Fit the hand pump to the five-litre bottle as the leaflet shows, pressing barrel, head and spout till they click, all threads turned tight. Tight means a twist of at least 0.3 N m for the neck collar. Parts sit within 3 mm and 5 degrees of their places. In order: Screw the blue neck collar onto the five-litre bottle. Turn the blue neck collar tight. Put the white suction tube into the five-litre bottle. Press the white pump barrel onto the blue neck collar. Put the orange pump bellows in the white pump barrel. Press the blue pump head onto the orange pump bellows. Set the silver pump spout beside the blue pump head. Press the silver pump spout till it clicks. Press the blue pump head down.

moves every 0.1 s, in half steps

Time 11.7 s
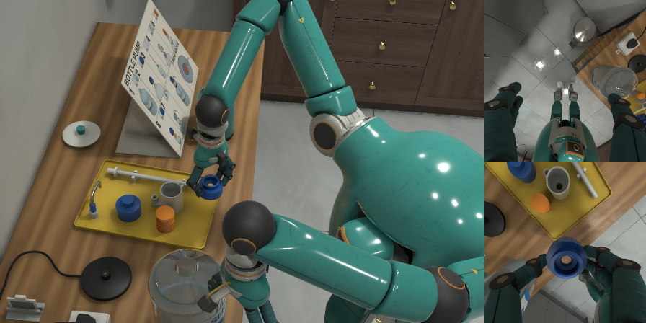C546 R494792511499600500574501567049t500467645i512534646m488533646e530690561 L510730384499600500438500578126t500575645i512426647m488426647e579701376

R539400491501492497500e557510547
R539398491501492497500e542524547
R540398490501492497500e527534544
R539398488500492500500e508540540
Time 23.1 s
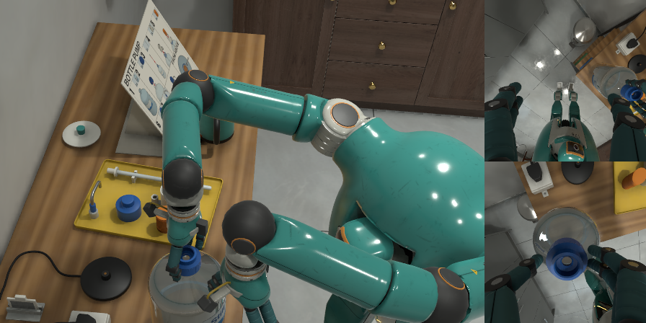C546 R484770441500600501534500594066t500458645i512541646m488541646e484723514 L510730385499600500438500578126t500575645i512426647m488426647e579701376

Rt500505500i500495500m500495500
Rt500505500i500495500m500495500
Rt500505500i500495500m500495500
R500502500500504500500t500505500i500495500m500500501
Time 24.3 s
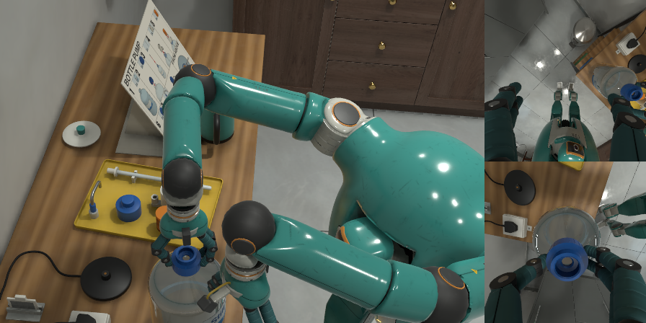C546 R483770441500600500600500510049t500468645i512534646m488535646e485720516 L510730384499600500438500578126t500575645i512426647m488426647e579701376

R501500502500602500500
R500500500502602499500e504486502
R500500500499602498500
R500500500499602498500
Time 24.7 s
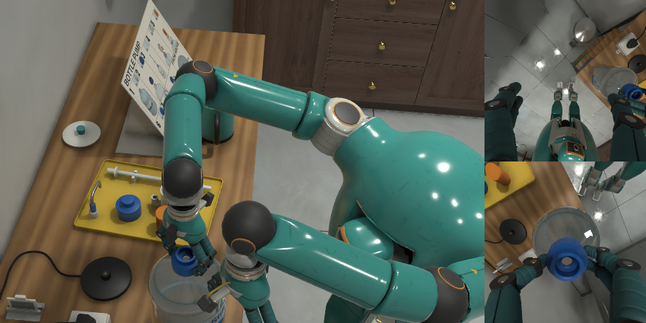C546 R484770442500600500584500445049t500468645i512534646m488535646e486718516 L510731385499600500438500578126t500575645i512426647m488426647e579701376

R500500500500602500500
R500500500500602500500e505486501
R500500500499604498500
R500500500499604498500
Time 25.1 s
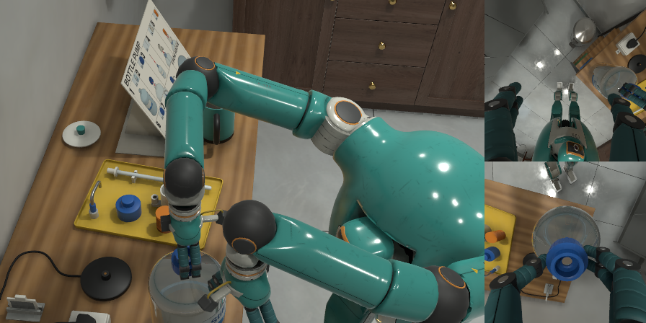C546 R484771442500600500511500401049t500468645i512534646m488535647e487716516 L510730385499600500438500578126t500575645i512426647m488426647e579701377

R500500500499602498500e504486502
R499500498500598500500
R499500498500582500500
R500500500500560500500
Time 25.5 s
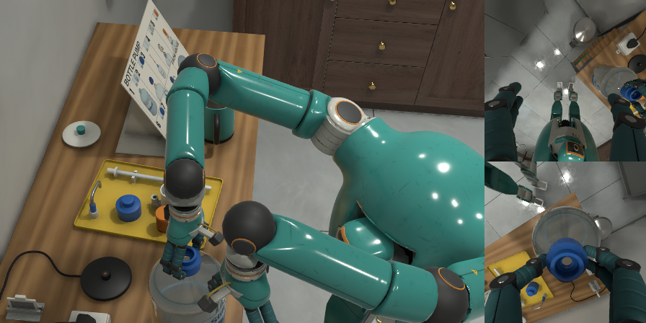C546 R484771442500600501444500417049t500468645i512534646m488534646e488713516 L510730384499600500438500578126t500575645i512426647m488426647e579701376

R498500501500540500500
R498500501500526500500
R498500501498520501500
R498500501498518501500
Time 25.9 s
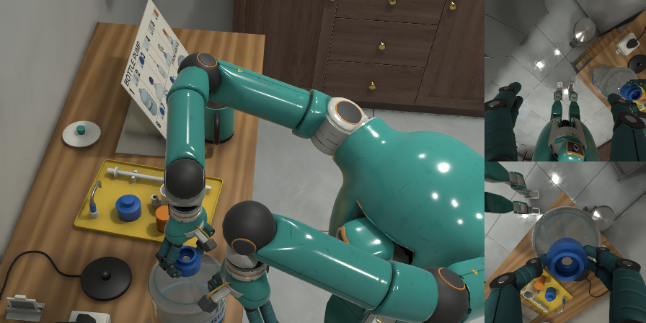C546 R485771442500600500426500433049t500468645i512534646m488534647e488713516 L510730384499600500438500578126t500575645i512426647m488426647e579701376

R498500501500518500500
R497500499500518500500
R498500501500518500500
R498500501500518500500
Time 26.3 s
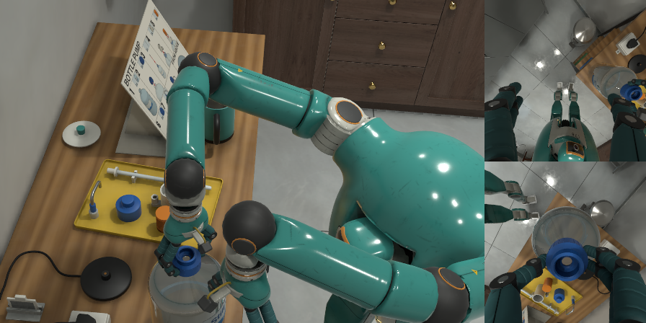C546 R485771442500600500418500443049t500468645i512534647m488534647e488713516 L510730384499600500438500578126t500575645i512426647m488426647e579701376

R498500501500514500500
R498500501500510500500e503492498
R498500501500508500500
R498500501500508500500
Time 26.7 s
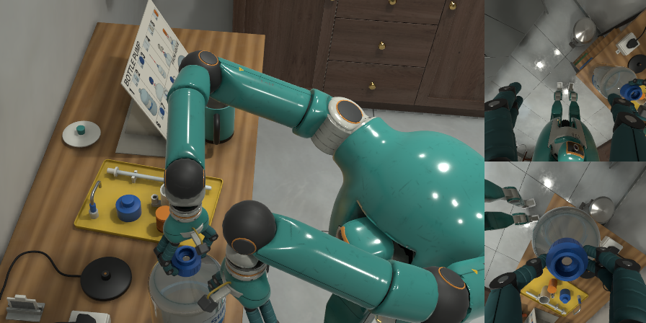C546 R485771442500600500414500450049t500468645i512534647m488534647e488712516 L510730384499600500438500578126t500575645i512426647m488426647e579701376

R498500501500508500500
R498500501500508500500
R498500501500508500500
R498500501500508500500
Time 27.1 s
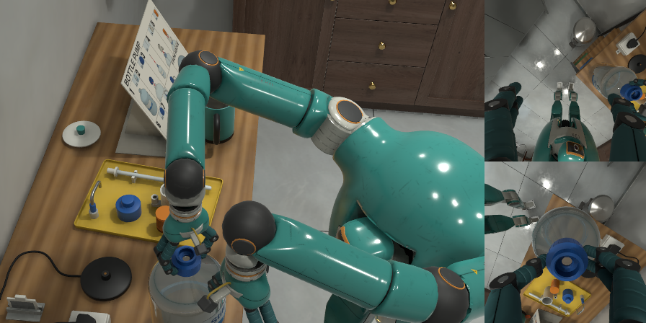C546 R485771441500600500411500453049t500468645i512534647m488534646e488712516 L510730384499600500438500578126t500575645i512426647m488426647e579701376

R500500500500498500500
hold
hold
hold
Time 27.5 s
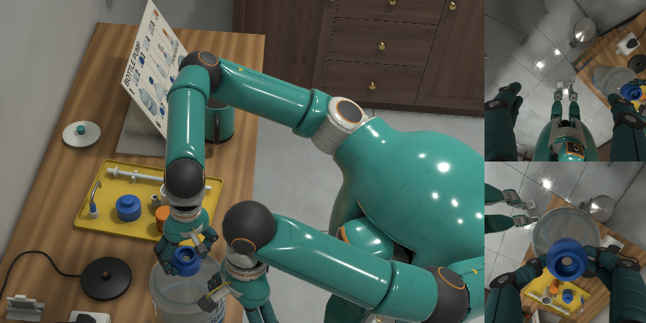C546 R485771441500600500412500453049t500468645i512534647m488534646e488712516 L510730384499600500438500578126t500575645i512426647m488426647e579701376

hold
R500502500t500521494i500481496m500482497
Rt500505499i500495499m500496499
Rt500499500i500501500m500501500
R500498500t500498500i500502500m500502500
R499474503t500497500i500503500m500503500
R495448508500498500500t500494500i500505500m500505500
R485436533500492500500t500492500i500507500m500506500
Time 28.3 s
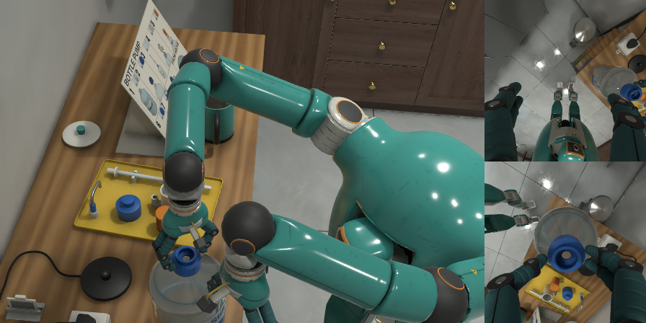C546 R484765442500600500412500452058t500463645i512538647m488538647e489710517 L510730384499600500438500578126t500575645i512426647m488426647e579701376

R472446559500486500500i500504500m500504500
R462478579500484500500
R454512591500482500500
R453534592500482500500e516518581
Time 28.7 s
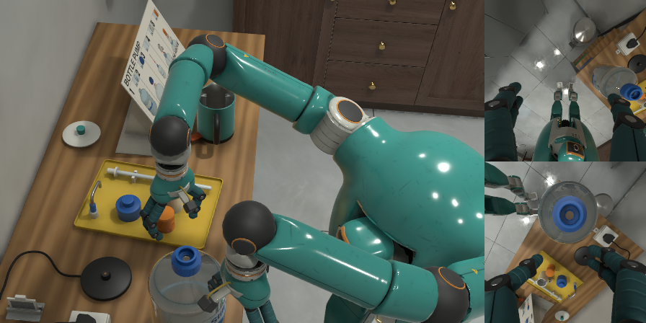C546 R478759456500600500417500444068t500457645i512542647m488542647e491711531 L510730384499600500438500578126t500575645i512426647m488426647e579701376

R455542588500482500500e520518575 L500500500
R459546586500482500500e522520571
R459550586500484500500
R457548584500484500500
